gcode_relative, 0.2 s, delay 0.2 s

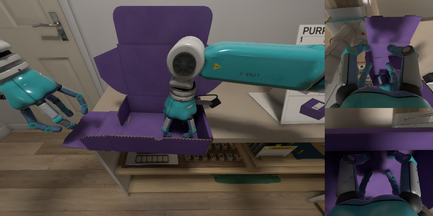R 395 -46 15, -1 1 -100, -66 75 1, 52, tips 0 -33 123, 33 0 123, 0 33 123, -33 0 123. L 365 236 89, 5 -28 -96, 75 64 -15, 53, tips 0 33 123, 33 0 123, 0 -33 123, -34 0 123. Base. Head 0 41. Camera 159 0 306, 75 0 -66, 0 -100 0

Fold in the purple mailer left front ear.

T1 G91 G1 X0.0 Y0.0 Z0.0 A0.0 B0.0 C0.0 S50.5
T2 G91 G1 X-33.6 Y-11.9 Z-13.0 A-1.2 B1.6 C-0.4 S52.7
